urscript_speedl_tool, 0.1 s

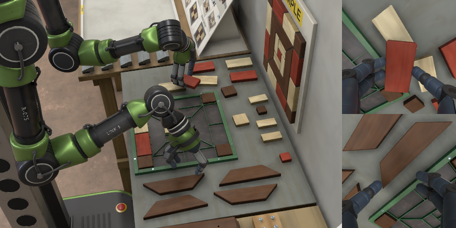R -36 1051 876, -1 100 1, -85 -1 52, 56, tips 0 -37 145, 12 36 147, -12 36 147. L -30 1046 1260, 0 100 1, 52 0 86, 40, tips 0 29 145, 12 -28 146, -12 -28 146. Base. Camera 1107, -5 69 72, 100 8 0

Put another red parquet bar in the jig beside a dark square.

speedl(in_tool([-0.119, -0.288, 0.011, 0.05, -0.04, 1.49]), a=5) # right
rq_move(142) # right
set_thumb([0.000, 0.000, 0.000]) # right
set_index([0.000, 0.000, 0.000]) # right
set_middle([0.000, 0.000, 0.000]) # right
speedl(in_tool([-0.240, -0.045, -0.002, 0.02, 0.02, 1.36]), a=5) # left
rq_move(205) # left
set_thumb([0.000, 0.000, 0.000]) # left
set_index([0.000, 0.000, 0.000]) # left
set_middle([0.000, 0.000, 0.000]) # left
set_base([0.000, 0.000, 0.00])
